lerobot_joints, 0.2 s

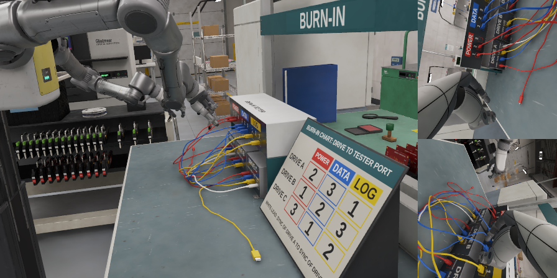R joints 89 44 -117 110 -2 -29 59, 639 -8 236, 59 -7 -81, 13 99 1, 15, tips 15 29 134, 16 73 136, 7 47 80, -11 44 71. L joints 5 65 -38 126 -1 -64 29, 538 419 180, 27 54 -80, -91 42 -2, 11, tips 15 -31 134, 16 -70 135, 7 -47 80, -11 -43 71. Torso joints 908. Base. Camera 458 -1206 523, 12 95 -28, 99 -15 -7
{"right_j1.pos": 89.2, "right_j2.pos": 44.3, "right_j3.pos": -117.4, "right_j4.pos": 109.6, "right_j5.pos": -1.5, "right_j6.pos": -29.4, "right_j7.pos": 58.9, "right_grip.pos": 15, "right_thumb_x.pos": 14.9, "right_thumb_y.pos": 28.6, "right_thumb_z.pos": 134.3, "right_index_x.pos": 16.5, "right_index_y.pos": 73.0, "right_index_z.pos": 135.6, "right_middle_x.pos": 6.7, "right_middle_y.pos": 46.8, "right_middle_z.pos": 79.9, "right_ring_x.pos": -10.7, "right_ring_y.pos": 43.5, "right_ring_z.pos": 71.3, "left_j1.pos": 5.3, "left_j2.pos": 64.7, "left_j3.pos": -37.8, "left_j4.pos": 125.7, "left_j5.pos": -0.7, "left_j6.pos": -63.9, "left_j7.pos": 29.0, "left_grip.pos": 11, "left_thumb_x.pos": 15.4, "left_thumb_y.pos": -31.0, "left_thumb_z.pos": 133.9, "left_index_x.pos": 16.5, "left_index_y.pos": -70.3, "left_index_z.pos": 135.3, "left_middle_x.pos": 7.0, "left_middle_y.pos": -46.6, "left_middle_z.pos": 79.7, "left_ring_x.pos": -10.7, "left_ring_y.pos": -43.3, "left_ring_z.pos": 71.2, "t1.pos": 907.9, "forward.pos": 0.0, "left.pos": 0.0, "turn_left.pos": 0.0}

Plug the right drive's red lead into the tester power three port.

{"right_j1.pos": 88.7, "right_j2.pos": 48.2, "right_j3.pos": -119.7, "right_j4.pos": 118.5, "right_j5.pos": -2.6, "right_j6.pos": -39.6, "right_j7.pos": 62.6, "right_grip.pos": 14, "right_thumb_x.pos": 15.4, "right_thumb_y.pos": 28.5, "right_thumb_z.pos": 134.4, "right_index_x.pos": 16.3, "right_index_y.pos": 72.2, "right_index_z.pos": 135.5, "right_middle_x.pos": 6.6, "right_middle_y.pos": 46.5, "right_middle_z.pos": 79.8, "right_ring_x.pos": -10.6, "right_ring_y.pos": 43.5, "right_ring_z.pos": 71.4, "left_j1.pos": 8.8, "left_j2.pos": 56.0, "left_j3.pos": -40.2, "left_j4.pos": 117.9, "left_j5.pos": -7.5, "left_j6.pos": -70.5, "left_j7.pos": 32.0, "left_grip.pos": 10, "left_thumb_x.pos": 15.2, "left_thumb_y.pos": -31.2, "left_thumb_z.pos": 133.9, "left_index_x.pos": 16.3, "left_index_y.pos": -69.9, "left_index_z.pos": 135.1, "left_middle_x.pos": 6.8, "left_middle_y.pos": -46.3, "left_middle_z.pos": 79.3, "left_ring_x.pos": -10.7, "left_ring_y.pos": -43.5, "left_ring_z.pos": 71.1, "t1.pos": 907.7, "forward.pos": -0.1, "left.pos": 0.0, "turn_left.pos": 0.0}
